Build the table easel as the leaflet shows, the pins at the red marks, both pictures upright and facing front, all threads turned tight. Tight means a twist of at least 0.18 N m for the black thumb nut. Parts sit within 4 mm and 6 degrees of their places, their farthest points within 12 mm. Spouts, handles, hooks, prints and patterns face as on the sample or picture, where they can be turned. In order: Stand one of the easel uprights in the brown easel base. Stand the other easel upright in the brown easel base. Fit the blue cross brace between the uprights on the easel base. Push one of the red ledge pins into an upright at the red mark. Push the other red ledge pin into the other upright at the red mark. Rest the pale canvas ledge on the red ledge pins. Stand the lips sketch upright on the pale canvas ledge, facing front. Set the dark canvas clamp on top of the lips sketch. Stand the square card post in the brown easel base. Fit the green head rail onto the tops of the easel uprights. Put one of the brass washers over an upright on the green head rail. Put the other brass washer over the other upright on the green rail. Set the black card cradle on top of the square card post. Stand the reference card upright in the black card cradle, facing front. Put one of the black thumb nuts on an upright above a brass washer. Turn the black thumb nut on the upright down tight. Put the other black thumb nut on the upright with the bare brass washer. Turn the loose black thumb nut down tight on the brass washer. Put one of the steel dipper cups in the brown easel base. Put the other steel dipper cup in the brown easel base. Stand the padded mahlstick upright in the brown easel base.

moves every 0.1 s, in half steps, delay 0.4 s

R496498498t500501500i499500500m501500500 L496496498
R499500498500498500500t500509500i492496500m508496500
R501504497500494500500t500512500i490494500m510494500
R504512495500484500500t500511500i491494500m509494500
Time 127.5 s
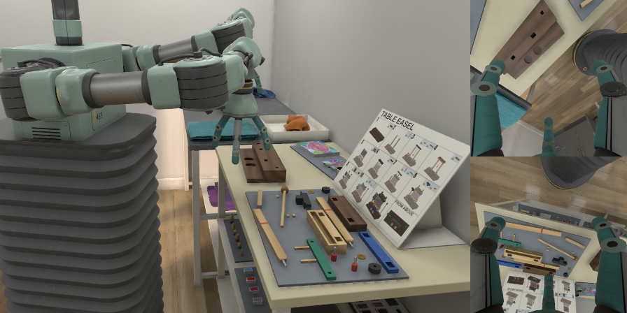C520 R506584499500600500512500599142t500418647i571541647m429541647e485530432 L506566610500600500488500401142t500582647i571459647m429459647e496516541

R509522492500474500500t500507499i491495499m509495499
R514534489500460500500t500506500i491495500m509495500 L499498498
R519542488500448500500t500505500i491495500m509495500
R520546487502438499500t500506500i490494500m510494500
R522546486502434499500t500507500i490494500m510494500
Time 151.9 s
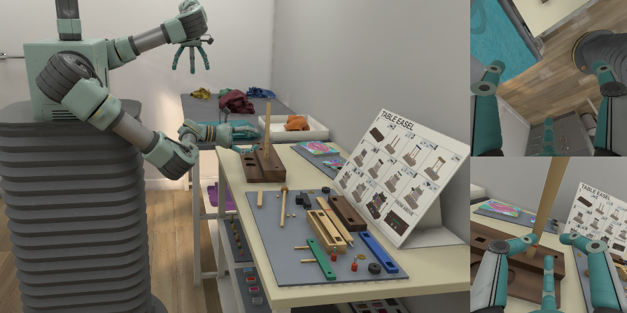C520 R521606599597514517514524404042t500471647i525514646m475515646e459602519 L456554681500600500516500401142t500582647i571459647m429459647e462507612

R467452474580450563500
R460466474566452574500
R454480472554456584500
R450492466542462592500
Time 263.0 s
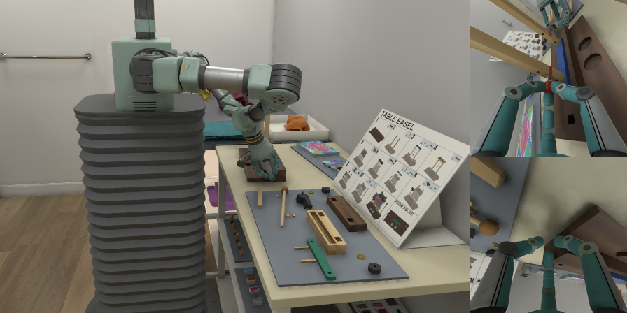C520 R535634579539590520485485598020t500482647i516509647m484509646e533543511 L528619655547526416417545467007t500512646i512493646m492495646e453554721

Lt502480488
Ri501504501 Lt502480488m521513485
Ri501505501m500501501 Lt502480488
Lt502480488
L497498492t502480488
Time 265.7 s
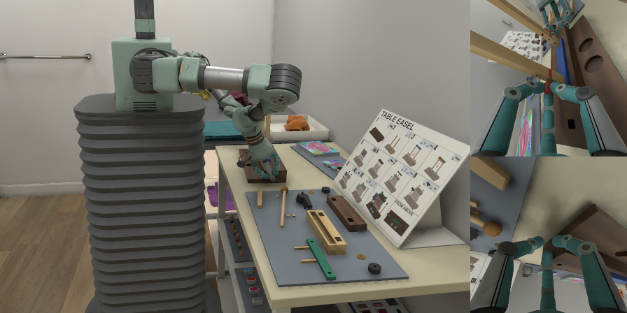C520 R535634578539590520485485598019t500482646i515507646m484507646e532543510 L529619651548527416417545467007t500511645i510492645m491495646e454554721

hold
hold
Rm501513502
Ri502516502
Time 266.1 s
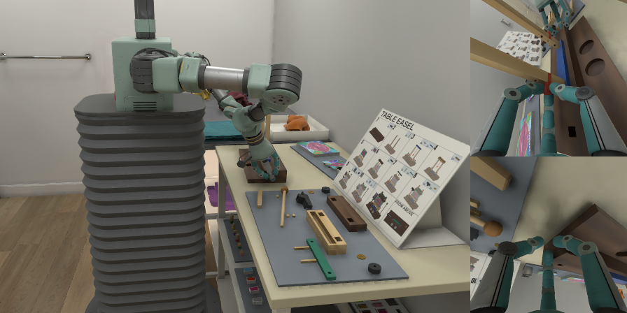C520 R536634577539590520485485598019t500482647i515508646m484508646e532543510 L529620649548527416417545467007t500510644i509489645m490495647e455555721

hold
Rm502513501
hold
hold
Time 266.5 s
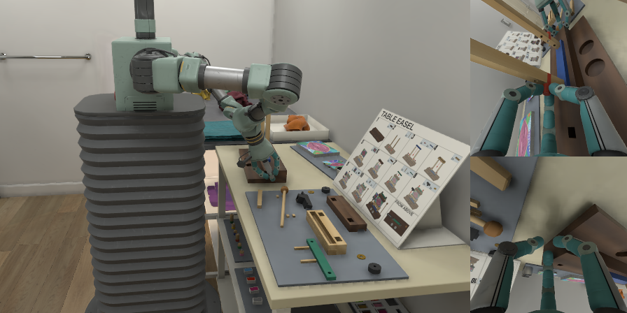C520 R536634577539590520485485598019t500482647i515508646m484508647e532543510 L529620648548527416417545467007t500509644i508488645m490496647e455555721

L499494491
Ri502516502 L498496504500500500500
L499498506
Rm501512501
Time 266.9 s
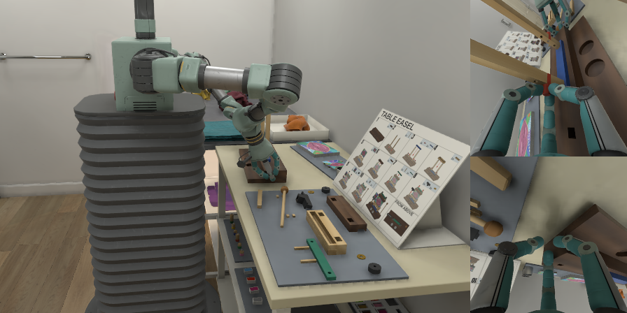C520 R536634577539590520485485598019t500482646i516509647m484509647e532543510 L529620648548527416417545467007t500508643i507487645m489496647e455555721

hold
Ri501510501m501508500
hold
Ri501508501m501507500
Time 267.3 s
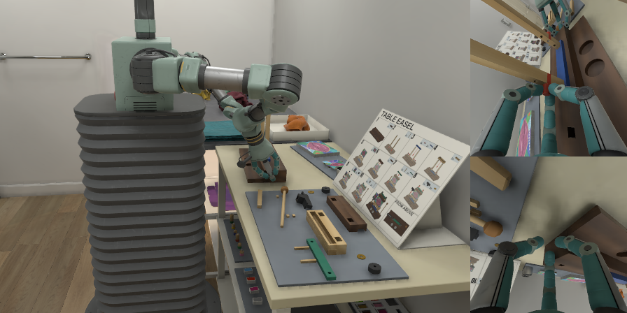C520 R536634577539590520485485598022t500482647i516512647m485512647e532543510 L529620649548527417417545467007t500508644i507487645m489497647e455555721

Rm501506500
Ri501507501m501505500 L498498494t500492496i488511493m515507491
Ri501506501m501504500 L498498497t500501500i499500500m501500500
Ri500505501 L499498498t500502500i501500500m499499500
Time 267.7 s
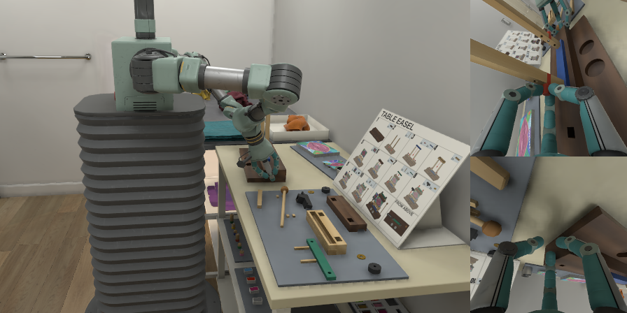C520 R535634578539590520485485598023t500482647i516513647m485513647e532543511 L529620650548527417417545467007t500508643i507487645m489497647e455555721

Ri500504501m501503500 Lt500503500i503500499m498499499
Rm500502500 Lt500504500i503500499m498499499
Ri500502500 Lt500506501i506500500m494496499
Rm500501500 Lt500506502i507501501m495495500
Ri500501500m500500501 Lt500505502i509503502m497496500
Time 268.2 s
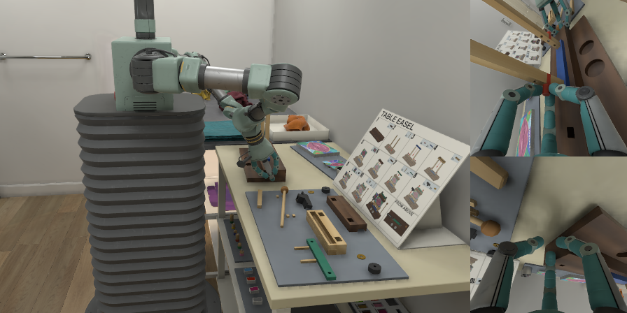C520 R535634578539590520485485598023t500482647i516513647m485513647e532543511 L529620650548527417417545467011t500510644i508485646m487495648e454555721

Ri499500500m500499500 Li510504502
Ri500499500m500499500 Lt500502501i510505502
R498494497t500496500i503501500m496501500 L496494498t500502501i510503503
R498482489t500487500i512507499m487506500 L491492513i510504503
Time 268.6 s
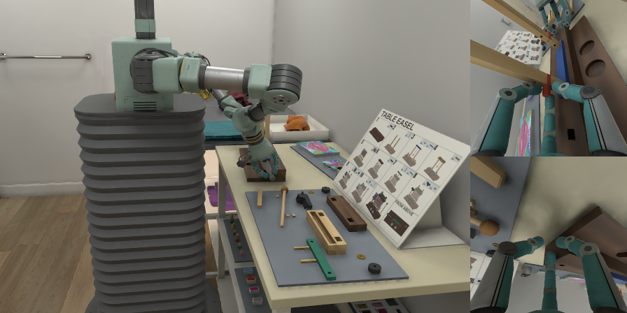C520 R535634579539590520485485598023t500482647i516513648m485513647e533543511 L529620650548527416417545467020t500516645i512485645m483492646e455555721

R499466479500502500500t500480500i522512498m477511499 L484486534501500497500i511504503
R505440459502508503500t500476500i530517497m476512499 L475468565502492496500i510505502
R511424436504518510500i519510499m485507500 L467446594503480493500i506506500
R526422407507538522500i506502500m494503500e464434383 L474414609505456492500i495501499
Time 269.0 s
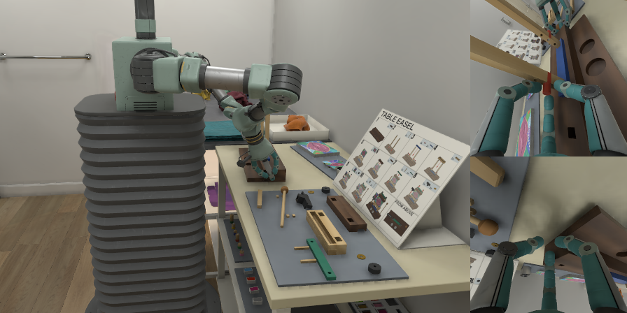C520 R535634579539590520485485598022t500481647i516511647m485511647e533543511 L530620651548527417417545467023t500519646i515487645m482490646e455555721

R539436385510558534500i498498501e450448369 L485394607505438492500i492498499
R541458386511564536500i497497501 L493400585506434498500i493498499
R537476398509558530500 L496420564506440506500
R532486416506550525500 L493440549506450513500
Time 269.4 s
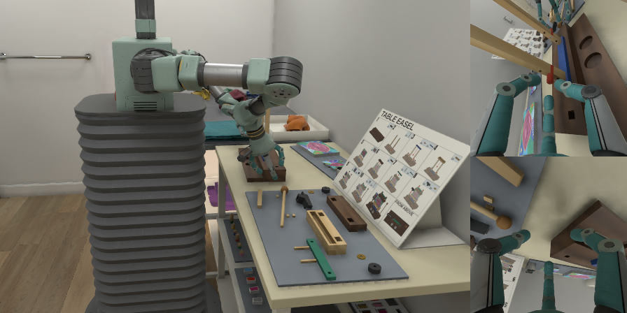C520 R536627574538590520488484598077t500456647i543526645m461523646e531536505 L527617659552527419419547464029t500520647i526492648m482490646e448552723

R532492420504546521500 L492450543505454518500
R531494419501548521500e468508442 L485458536506458527500
R531496414500550519500e467514445 L477464527508460535500
R532498409500552519500 L470470519511462543500
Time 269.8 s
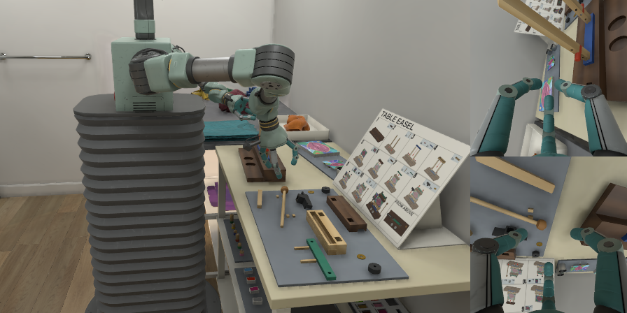C520 R541619556527595515522479595078t500453647i541524646m460523647e523529485 L526601676576528441436549441025t500520647i518490647m482490646e425546727

R536502399500556519500 L461472513513466551500
R540506392500560519500 L451474505514470560500
R545508384498564520500e471516462 L440474495514476567500
R547508380497566518500e473522465 L429472488514480574500
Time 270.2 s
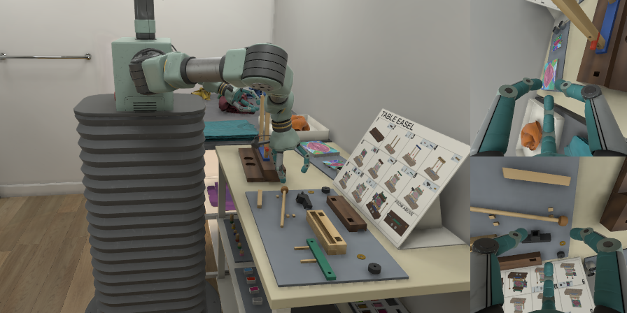C520 R547618543519598510549482585078t500453647i541523646m460523647e517529476 L525595683583540462446544428024t500520647i518490647m482490646e414544726

R548510377496566517500e477518472 L422468481515486576500
R549512376495564515500 L414456476515490580500
R551512375496562512500 L409444472515492583500
R549512383496554509500 L409432472515494580500
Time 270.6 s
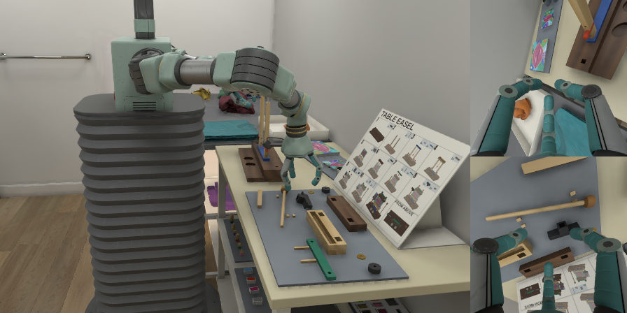C520 R553619526511599506576488564078t500453647i541523646m460523647e512530469 L518591685572566481448534422024t500520647i518490647m482490646e412542726

R544510394497544507500 L415424474514494574500e606444495
R534508419498528504500 L431430477510494557500
R523504443 L450444484507496541500
R513500468499506498500 L469466492504496526500
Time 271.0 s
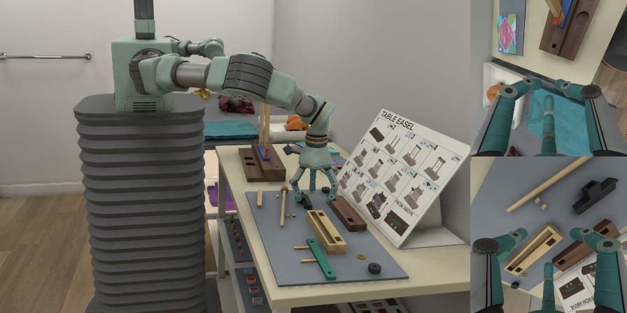C520 R560621506502600501594497533078t500453647i541523646m460523647e508533465 L504586683539592492442518420024t500520647i518490647m482490646e423539727

R505498485
hold
hold
hold
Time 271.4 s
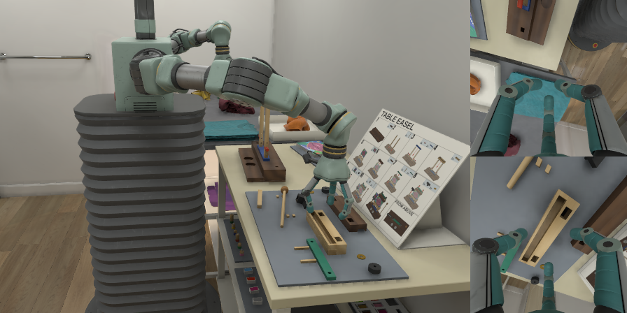C520 R567623491499600500599501513078t500453647i541523646m460523647e508535464 L491576679506600499441503419024t500520647i518490647m482490646e436531726

hold
hold
hold
hold
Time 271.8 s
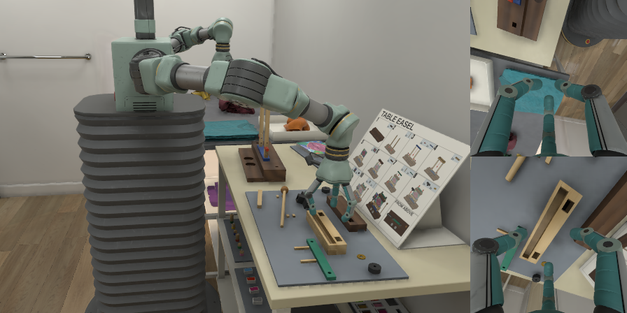C520 R567623489500600500599500512078t500453647i541523646m460523647e507536464 L489574679500600500442500419024t500520647i518490647m482490646e438530725

hold
L499498498
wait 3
R497514499
R498534501
R498560501
R498572501
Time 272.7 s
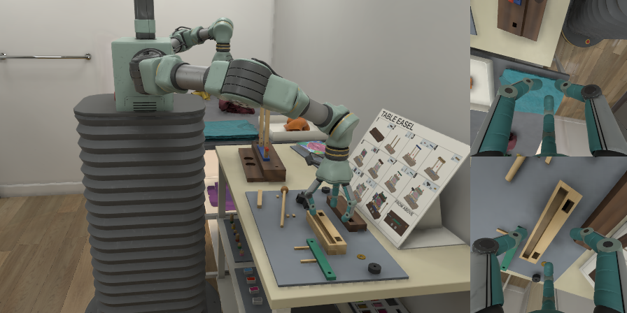C520 R567623489500600500599500512078t500453647i541523646m460523647e507536464 L489574679499600500442500419024t500520647i518490647m482490646e438529725

R497566499
R497550499
R497528499
hold
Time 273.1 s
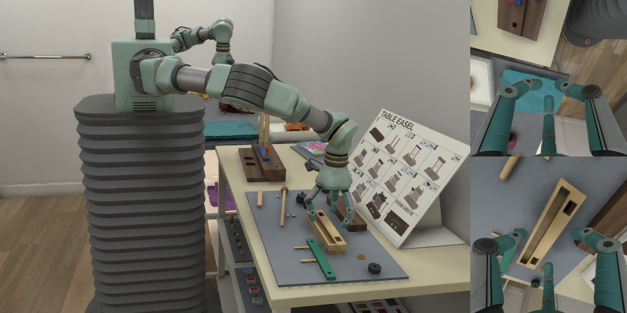C520 R568629489500600500599500512078t500453647i541523646m460523647e508538465 L489574679500600500442500419024t500520647i518490647m482490646e438529725

hold
hold
R498496501t500504500i496498500m504498500 L498498501
Rt500512500i489494500m510494500
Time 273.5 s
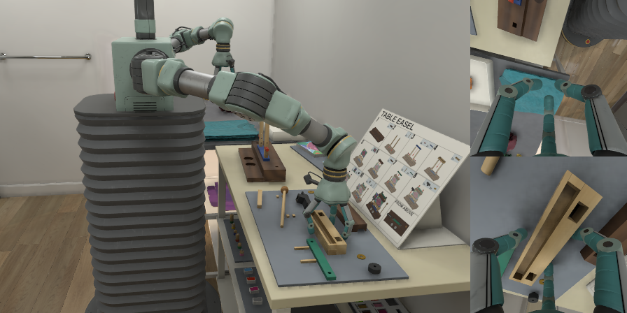C520 R567638489500600500599500512078t500453647i541523646m460523647e510543466 L489574679499600500442500419024t500520647i518490647m482490646e438529725

Rt500512500m510494500
Rt500502500i497499500m503498500
Rt500505498i495496498m505496498
Rt500510496i490492496m511492496
Rt500512496i489491496m512491496
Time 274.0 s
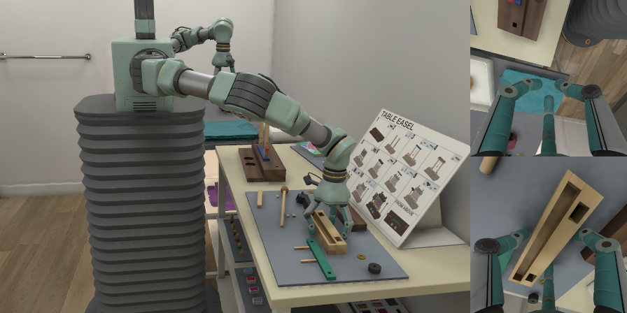C520 R567638489500600500599500512069t500458647i537521647m463521647e510544466 L489574679500600500442500419024t500520647i518490647m482490646e438529725

Rt500516497i489490497m511490497
Rt500516497i492490498m507491498
Rt500515497i495490498m505490498
Rm505489498
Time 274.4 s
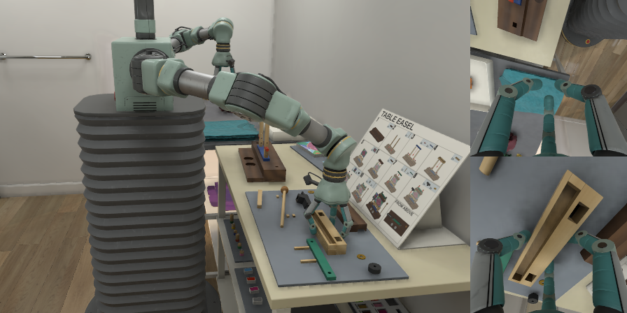C520 R568638489500600500599500512059t500460646i531519646m469519646e510544466 L489574679499600500442500419024t500520647i518490647m482490646e438529725

hold
Ri496489497m504488497
R497488499
R497470499i497488497m503488497
R498440508
R498408527i498489498m502489498e497446499
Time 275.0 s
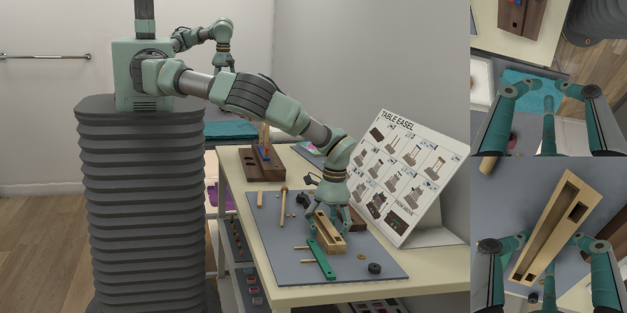C520 R568638489500600500599500512054t500460647i527518645m473518646e510544466 L489574679500600500442500419024t500520647i518490647m482490646e438529725

R499388558499502498500
R500386593499504498500
R500394623
R500402638500506500500i499489498m501489498
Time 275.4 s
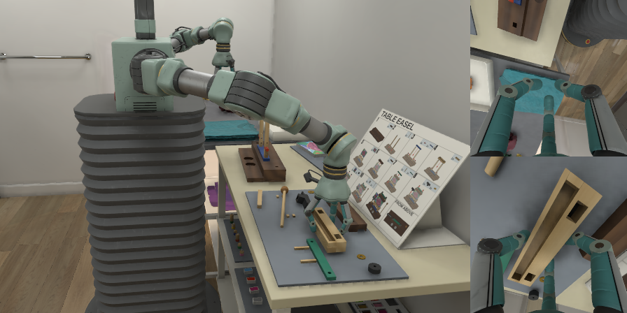C520 R568634489500600500599500512054t500459647i527517645m473517645e509542466 L489574679499600500442500419024t500520647i518490647m482490646e438529725

R500408642498506501500
R500410642497506499500
R501412644497506499500
R502412645499506498500
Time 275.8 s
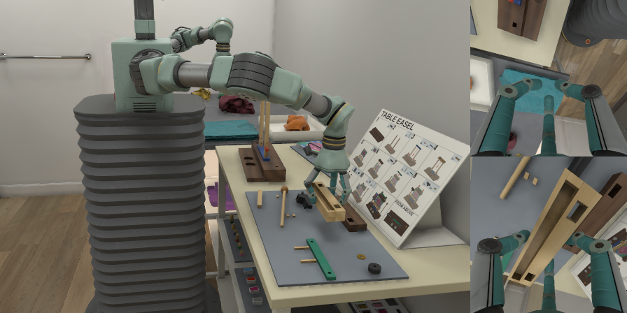C520 R568617501501600500599499511054t500459647i527517645m473517645e511531468 L489574679500600500442500419024t500520647i518490647m482490646e438530725

R502414645499506498500
R502418648499506498500e534440621
R500422649500506500500e529446628
R501424651500506500500e527464628
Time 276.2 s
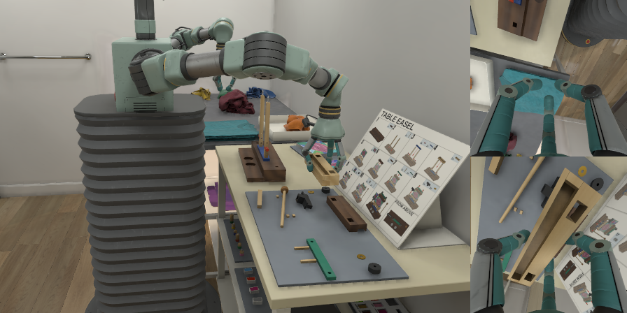C520 R569603525501600498600499507054t500459647i528517645m473517645e518521481 L489574679499600500442500419024t500520647i518490647m482490646e438530725

R501430651500506500500e523480630
R501432654501506497500
R499438655501506497500
R497440656e504498649
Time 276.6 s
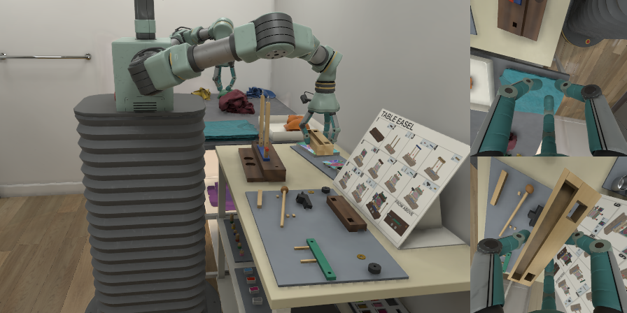C520 R570590549502600497600498504054t500459647i528517645m473517645e524511499 L489574679500600500442500419024t500520647i518490647m482490646e438529725

R493446656499504498500e498510653
R487450658e493530654
R477456657e487540658
R467460656503498501500e478552656
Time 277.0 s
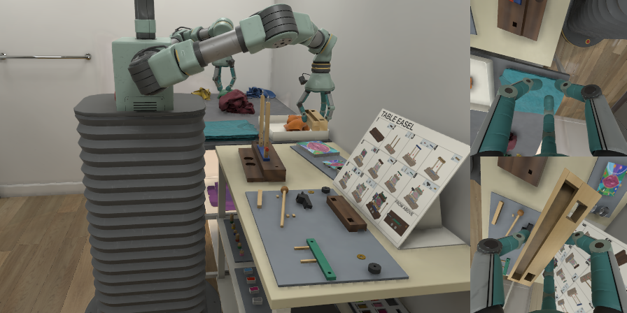C520 R571579574502600497600498500054t500459647i528517645m473517645e527507520 L489574679499600500442500419024t500520647i518490647m482490646e438529725

R449464646504494502500e470552642
R426464633506490501500e468536617
R407464604504488502500e470516580
R401464572504488502500
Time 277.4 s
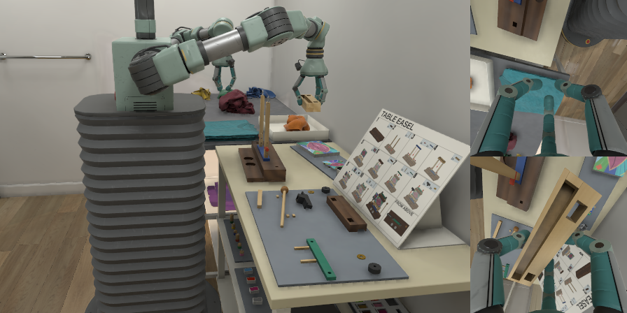C520 R570571600503600496600497499054t500459647i528517645m473517645e527509545 L489574679500600500442500419024t500520647i518490647m482490646e438529725

R411466540504490502500
R432472520504492502500
R457480506
R477488501
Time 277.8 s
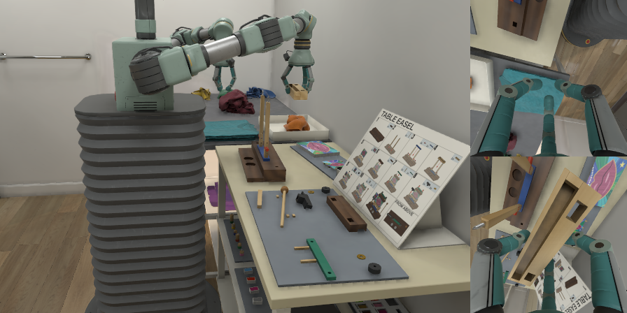C520 R561565624501600498600499503054t500459647i528517645m473517645e523515564 L489574679499600500442500419024t500520647i518490647m482490646e439529725

hold
hold
hold
hold
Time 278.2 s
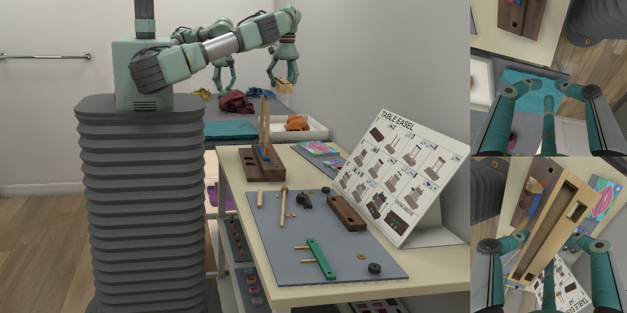C520 R549561630500600500600500508054t500459647i528517645m473517645e521511565 L489574679500600500442500419024t500520647i518490647m482490646e439529725

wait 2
R498498497
hold
R498500494
hold
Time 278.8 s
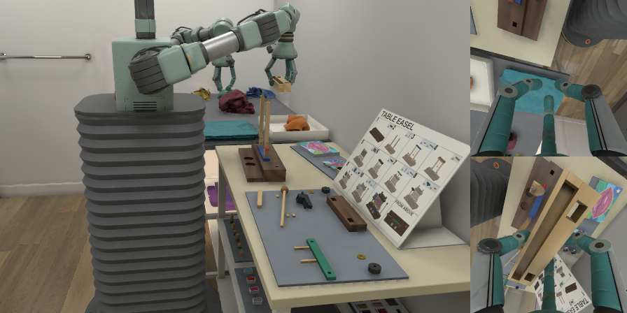C520 R548560630500600500600500508054t500459647i528517645m473517645e521511564 L489574679500600500442500419024t500520647i518490647m482490646e439529725

hold
R497496495
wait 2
R477498493497500499500
R454502491496500500500
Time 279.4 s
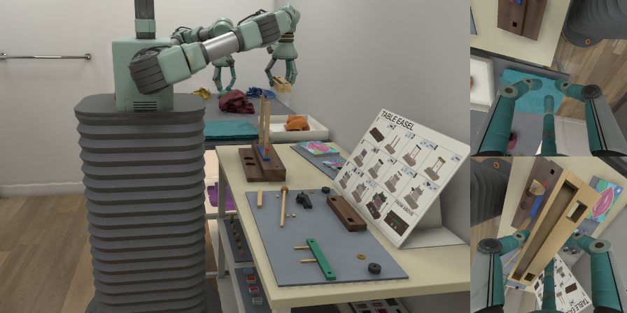C520 R548561630500600500600500508054t500459647i528517645m473517645e522511564 L489574679500600500442500419024t500520647i518490647m482490646e439529725

R420508487489500502500
R400516485489500505500
R416532487490500504500
R447546491
R480550494497500502500
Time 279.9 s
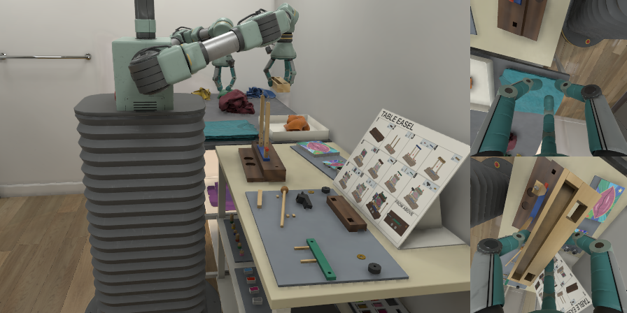C520 R546561629500600499600500508054t500459647i528517645m473517645e522510563 L489574679499600500442500419024t500520647i518490647m482490646e439529725

R493540497
R499526498
R497514502
R497508502503500501500
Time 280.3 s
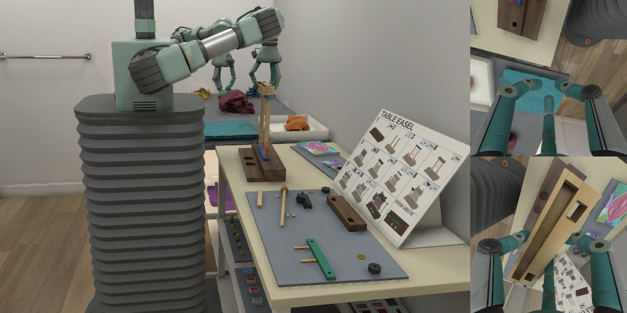C520 R532566628499600494600502508054t500459647i528517645m473517645e522508561 L489574679500600500442500419024t500520647i518490647m482490646e439529725

R496504500507500500500
R498506497510500501500
R497506492512500500500
R498506494
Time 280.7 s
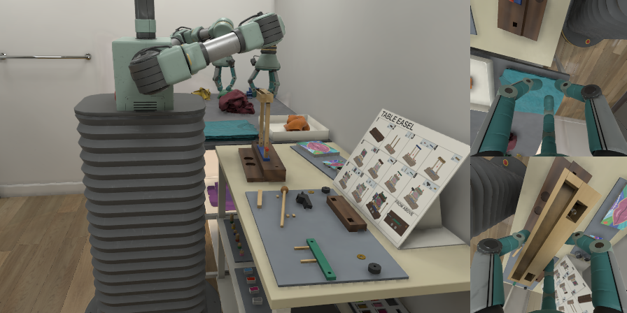C520 R532572628498600493600503508054t500459647i528516645m473517645e523512562 L489574679499600500442500419024t500520647i518490647m482490646e439529725

R498500494
R498498497503500501500
hold
hold
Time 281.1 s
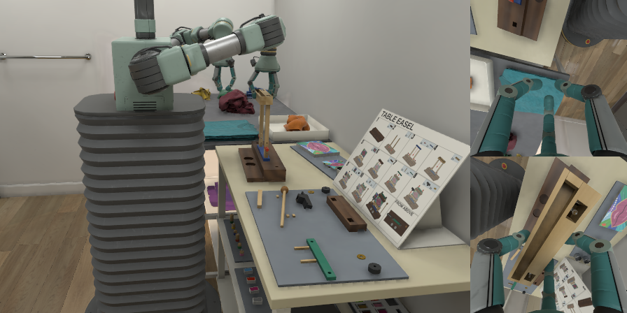C520 R532573628498600497600503508054t500459647i528516645m473517645e524513559 L489574679500600500442500419024t500520647i518490647m482490646e439529725

hold
R498514497
R498536497
R498568497
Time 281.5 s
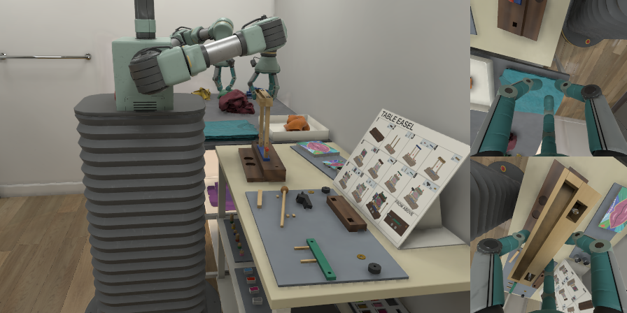C520 R532574628497600500600503508054t500459647i528516645m473517645e525514558 L489574679500600500442500419024t500520647i518490647m482490646e439529725

R498590497
R500604496e516584506
R500608496
R498610497
